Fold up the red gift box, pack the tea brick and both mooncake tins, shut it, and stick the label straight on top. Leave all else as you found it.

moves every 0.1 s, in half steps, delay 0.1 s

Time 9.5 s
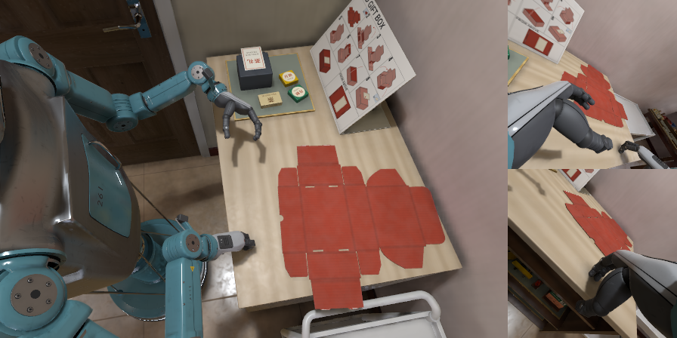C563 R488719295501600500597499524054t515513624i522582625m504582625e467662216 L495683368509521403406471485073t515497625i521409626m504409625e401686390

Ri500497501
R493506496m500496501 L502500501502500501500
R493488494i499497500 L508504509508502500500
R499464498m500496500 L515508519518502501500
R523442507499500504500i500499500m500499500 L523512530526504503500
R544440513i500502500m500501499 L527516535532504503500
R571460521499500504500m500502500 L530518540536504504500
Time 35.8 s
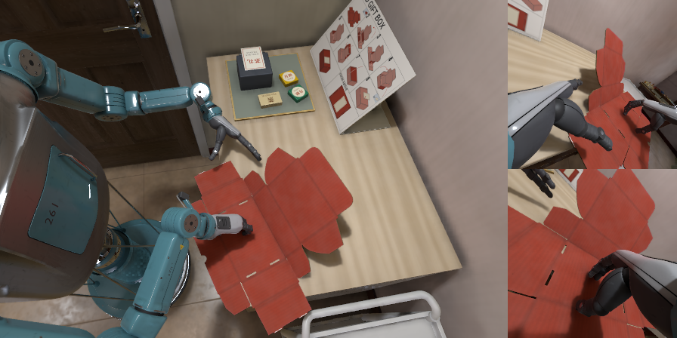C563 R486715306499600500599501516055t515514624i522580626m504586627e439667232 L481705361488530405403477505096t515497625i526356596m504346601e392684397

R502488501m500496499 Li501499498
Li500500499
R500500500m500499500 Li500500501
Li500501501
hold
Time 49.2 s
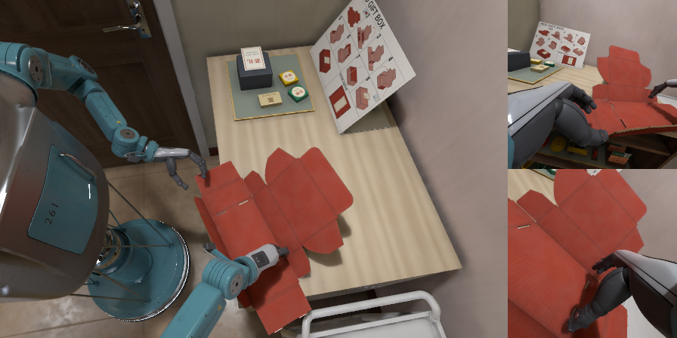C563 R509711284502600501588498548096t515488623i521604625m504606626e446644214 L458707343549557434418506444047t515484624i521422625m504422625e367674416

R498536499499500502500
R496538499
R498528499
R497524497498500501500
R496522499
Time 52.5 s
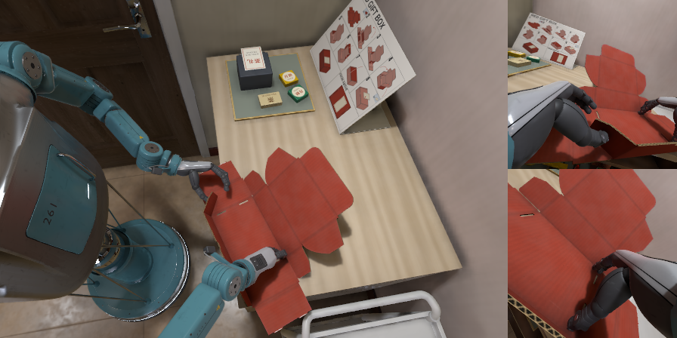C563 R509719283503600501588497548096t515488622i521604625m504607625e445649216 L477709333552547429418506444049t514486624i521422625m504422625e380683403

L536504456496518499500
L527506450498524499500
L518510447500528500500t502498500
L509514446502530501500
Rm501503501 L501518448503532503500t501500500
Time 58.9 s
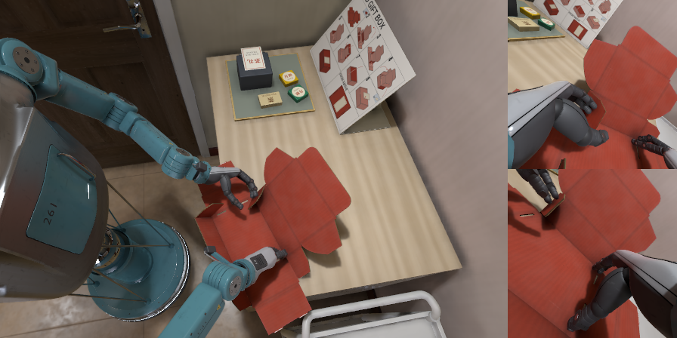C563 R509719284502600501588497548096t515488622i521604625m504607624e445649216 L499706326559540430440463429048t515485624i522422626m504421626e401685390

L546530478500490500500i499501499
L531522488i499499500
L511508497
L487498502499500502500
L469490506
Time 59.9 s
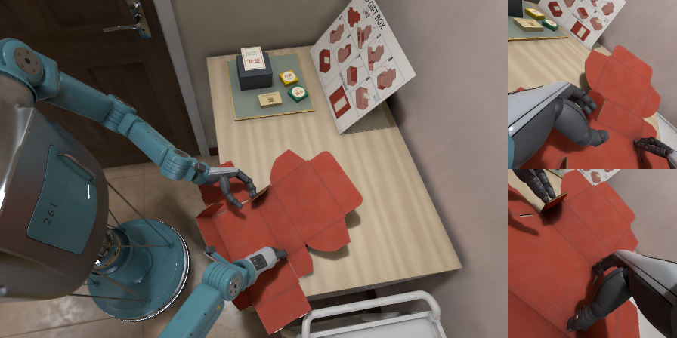C563 R509719284503600501588497548096t515488622i521604625m504607625e445649216 L497706329560540431441463428048t515485624i521422626m504422625e399686389

L476484541500506500500
L472486546
L466486551
L464486552e464474558
L467484549e467472557
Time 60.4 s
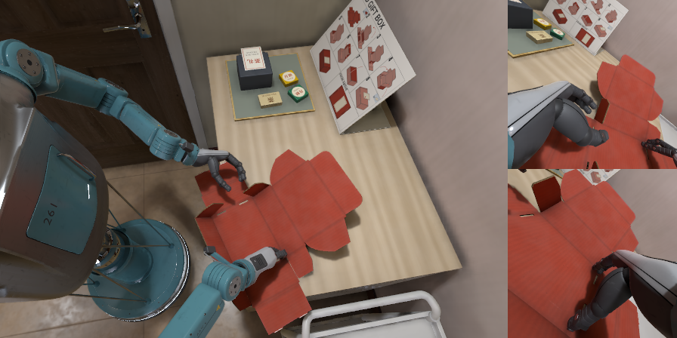C563 R509719284503600501588497548096t515488622i521604625m504607625e445649216 L488701341558540429439464430048t515485624i521422626m504422625e392682402

L480492532e479482536
Le490494512
L504502501
hold
hold
Rm501501502
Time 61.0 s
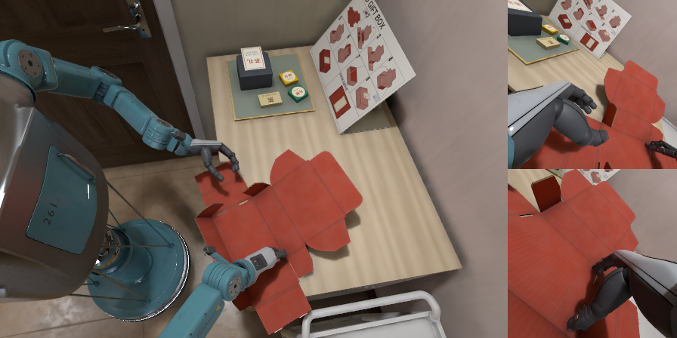C563 R509719284503600501588497548096t515488622i521604625m504607625e445649216 L484699346558540429439463430048t515484624i521422626m504422625e387678410

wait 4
Rm501501501
hold
hold
Rm501501500
hold
hold
Rt500505501
hold
hold
L502504501502502501500
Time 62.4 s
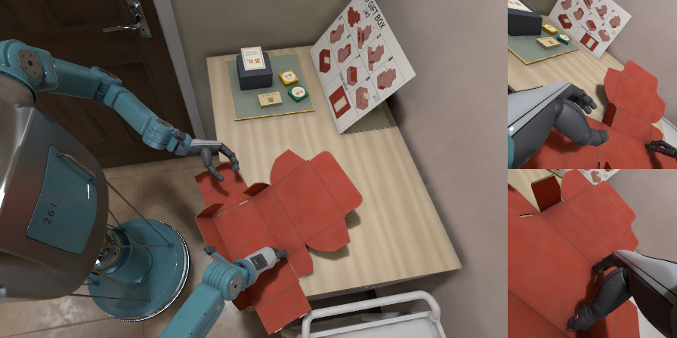C563 R509719284503600501588497548096t515488622i521604625m504607625e445649216 L484699346558540429439463430048t515484624i521422626m504422625e387678410

Rm500500502 L492510500514506496500
L482516499526512489500
L474520497531514486500
L472520496531514486500
L471520498531514486500
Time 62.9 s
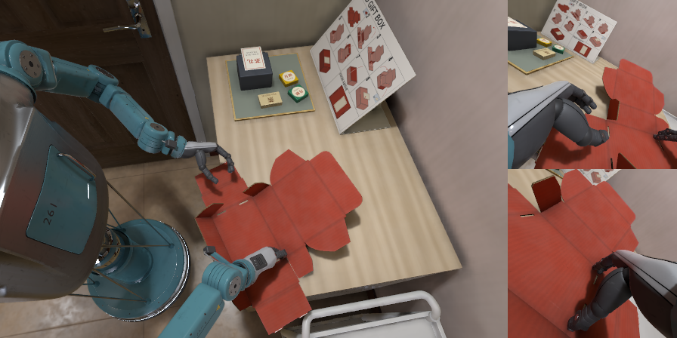C563 R509719284503600501588497548096t515488622i521604625m504607625e445649216 L479702346555548432431481430048t515484624i521422626m504422625e384678411

L473520498533514487500
L474520497533514487500
Rt501505501m501500501 L474520497531516486500e481494509
L472520496531516486500e483494510
L471522498533514487500e481494507
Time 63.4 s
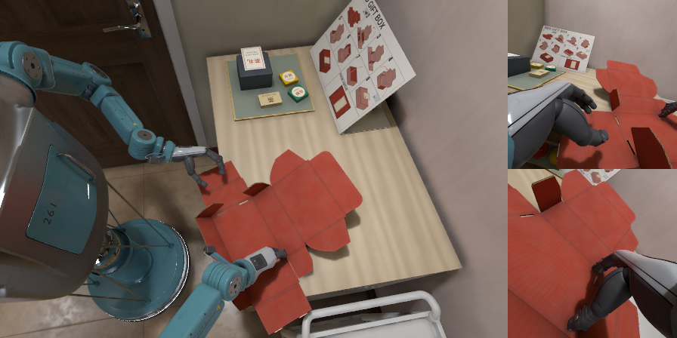C563 R509719284503600501588497548096t515488622i521604625m504607625e445649216 L471707346554559441421511439048t515484624i521422626m504422625e378677412

Rm501500502 L472520496533514487500e480496503
L472520496531514486500e480496503
L474522497531514486500e482498505
L474522497531514486500
L474520497532514484500
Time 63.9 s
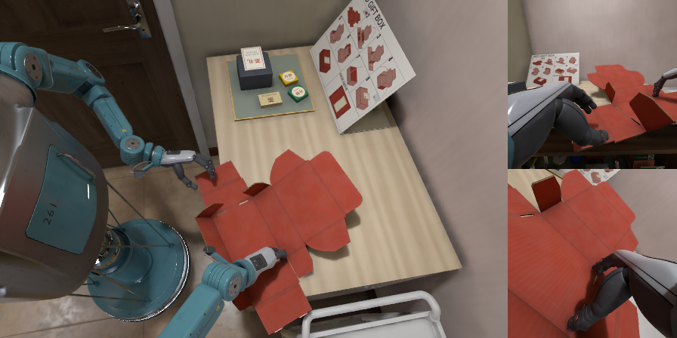C563 R509719284503600501588497548096t515488622i521604625m504607625e445649216 L463712345556568452418537456048t515484624i521422626m504422625e373676414

L472520496533516487500
Rm501500501 L472522496533516487500
L472522496531514486500
L470522495531514486500
L471522498533514487500
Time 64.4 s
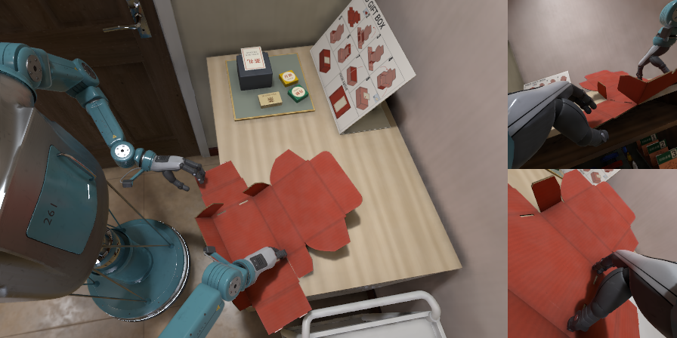C563 R509719284503600501588497548096t515488622i521604625m504607625e445649216 L455717345560572465420558481048t515484624i521422626m504422625e369675415

L471522498533514487500
L472522496531514486500
L472526496531514486500e499496504
L472536496531514488500
L476562495522510490500
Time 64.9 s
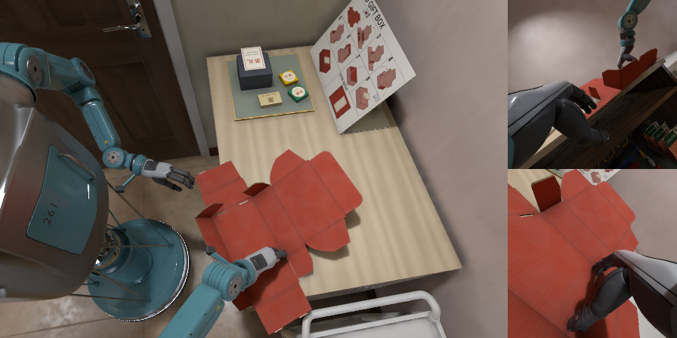C563 R509719284503600501588497548096t515488622i521604625m504607625e445649216 L446723344566572478429569510048t515484624i521422626m504422625e366674415

L485588494512506495500
L507592504
L531578515502500501500
L547548524
L551522525
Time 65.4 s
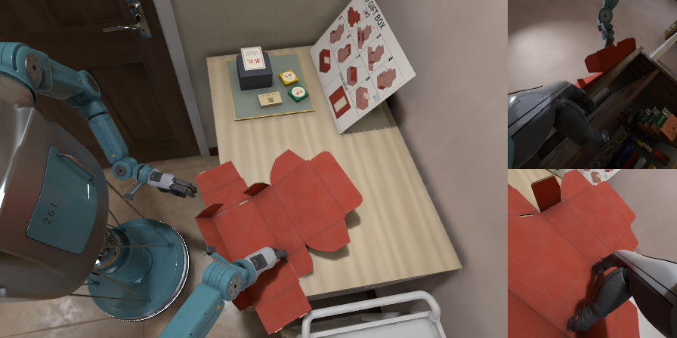C563 R509719284503600501588497548096t515488622i521604625m504607625e445649216 L447743346569570482432571518048t515484624i521422626m504422625e370680408

L549508525
L542504521
L527502514
hold
hold
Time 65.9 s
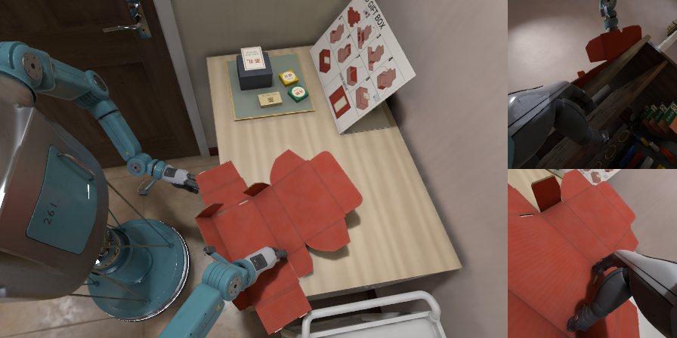C563 R509719284503600501588497548096t515488622i521604625m504607625e445649216 L456744351568571482432571518048t515484624i521422626m504422625e376680408

hold
hold
hold
L502502499
L501502498
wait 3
L503474505501502502500
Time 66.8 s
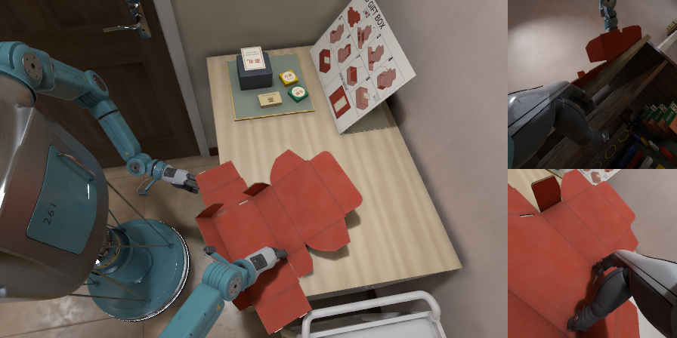C563 R509719284503600501588497548096t515488622i521604625m504607625e445649216 L456744350568571482432571518048t515484624i521422626m504422625e376680408

L504444509502504507500
L503430511502506507500
L504430509502506507500
L510430507503508511500
Rt500505501 L516430503506512516500e517454549
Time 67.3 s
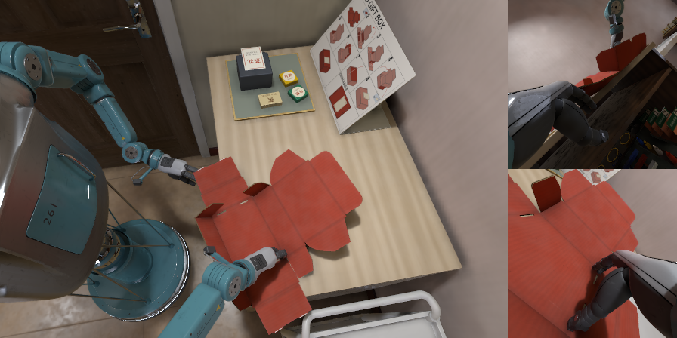C563 R509719284503600501588497548096t515488622i521604625m504607625e445649216 L456729352564575481429567522048t515484624i521422626m504422625e373673417

Rm501499501 L523430498507516519500
L526430495507518519500
L529434488507518519500
L533438480509520519500
Rm501499502 L537442473508520521500
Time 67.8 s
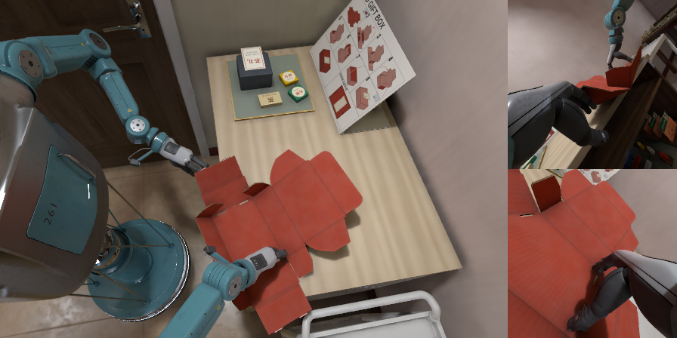C563 R509719284503600501588497548096t515488622i521604625m504607625e445649216 L461711351548585478424553537047t515485624i521422626m504422625e382661428

L538446469508520521500
L539452466511520520500
L541456460511520520500
L543464452511520518500e596460478
L545474445511518518500
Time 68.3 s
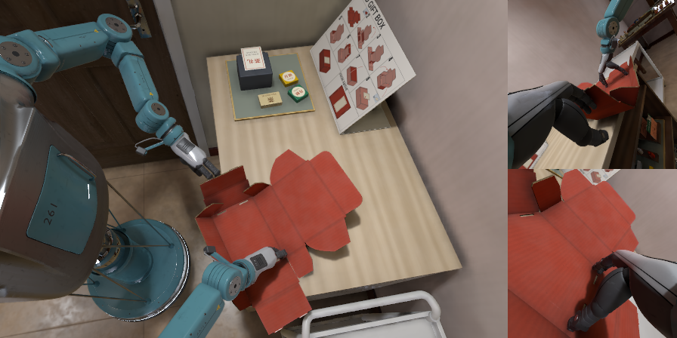C563 R509719284503600501588497548096t515488622i521604625m504607625e445649216 L469698342529593479425536555047t515484624i521422626m504422625e403650430

L546480443513518518500
L540482449512514516500
L509494490507502510500i501499500
L473510534501490504500i500499500
L453520561498484499500
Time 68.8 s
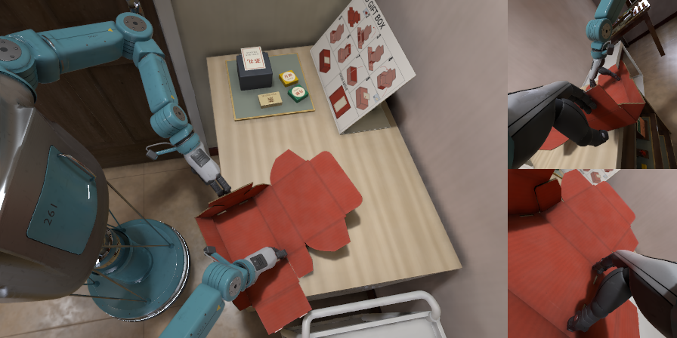C563 R509719284503600501588497548096t516488622i521604625m504606625e445649216 L475695333516598486427521565047t515484624i521422626m504422625e422643421

L449520562498482499500
L448520556500484500500
L443522546500488500500
L435522529501492502500
L431524507504496507500
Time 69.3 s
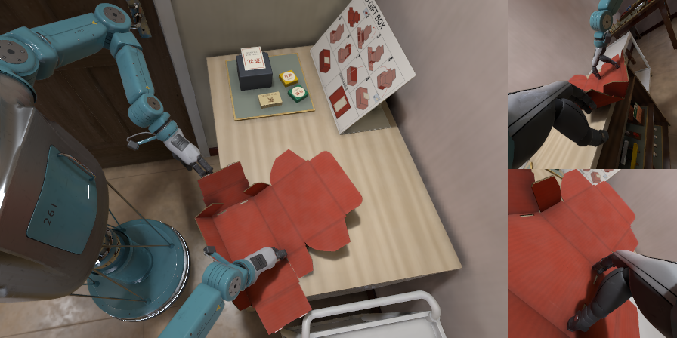C563 R509719284503600501588497548096t515488622i521604625m504606625e445649216 L460699347519597488419522554048t515484624i521422626m504422625e404644432

L435526481509498513500e500516494
L444528463511500518500
L462536458511500518500
L478544462510500515500
L492532477505500510500
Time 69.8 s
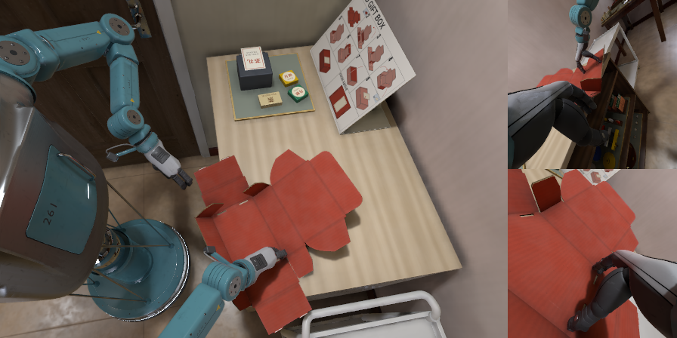C563 R509719284503600501588497548096t515488622i521604625m504607625e445649216 L444707341507600496416509554048t515484624i521422626m504422625e404649429

hold
hold
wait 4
L506502502
hold
hold
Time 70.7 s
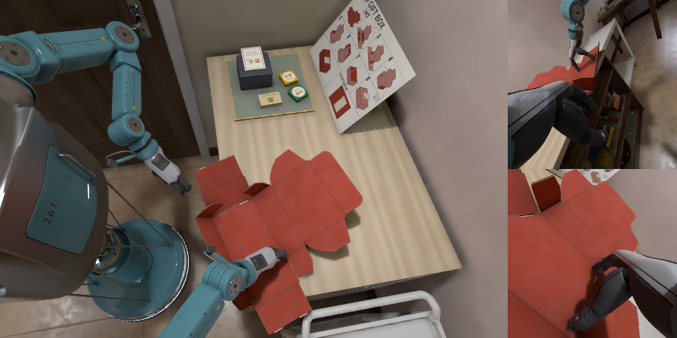C563 R509719284503600501588497548096t515488622i521604625m504607625e445649216 L443709340505600497416505554048t515484624i521422626m504422625e407653426

Rm501499502
hold
hold
hold
Rm501499501
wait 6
R493526496 L512502503
R491520495 L520502510
R491514495498498506500t500505501 L523502513
R491508495499500504500m501497502 L521502512
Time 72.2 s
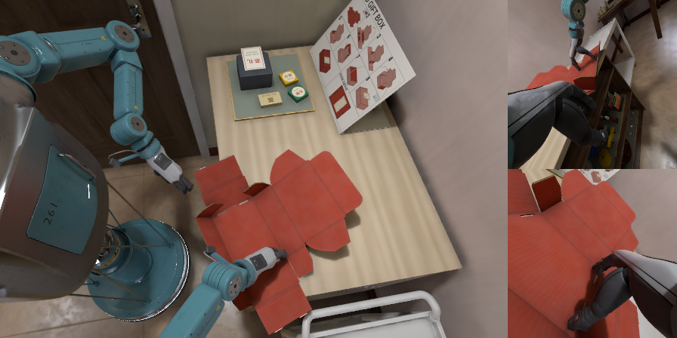C563 R508719283502600501588497548096t515489622i521604625m504608625e445649216 L445710341505600497416505554048t515484624i521422626m504422625e407652426

R493508496 L519500512
R495508496499504502500m501494501 L519500514
R494508498499508502500 L520500516
R492508498499514502500m500493500 L525502522
R492508498499518502500t500501500e499506504 L534502527
